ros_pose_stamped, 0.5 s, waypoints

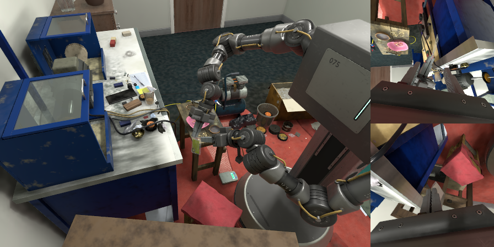R 475 -278 707, 48 37 -80, -88 20 -44, 2. L 443 -195 761, 37 -70 -61, 92 19 34, 60. Camera 744 327 1456, -24 -66 -72, -94 34 0
right_pose: {position: {x: 0.4745, y: -0.2777, z: 0.7069}, orientation: {x: -0.633, y: 0.705, z: -0.025, w: 0.317}}
right_gripper: {position: 0.0015}
left_pose: {position: {x: 0.4425, y: -0.1949, z: 0.7607}, orientation: {x: 0.622, y: 0.646, z: -0.139, w: 0.420}}
left_gripper: {position: 0.0596}

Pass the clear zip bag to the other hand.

right_pose: {position: {x: 0.4744, y: -0.2781, z: 0.7068}, orientation: {x: -0.633, y: 0.706, z: -0.025, w: 0.318}}
right_gripper: {position: 0.0000}
left_pose: {position: {x: 0.4644, y: -0.2355, z: 0.7237}, orientation: {x: 0.625, y: 0.644, z: -0.138, w: 0.419}}
left_gripper: {position: 0.0302}
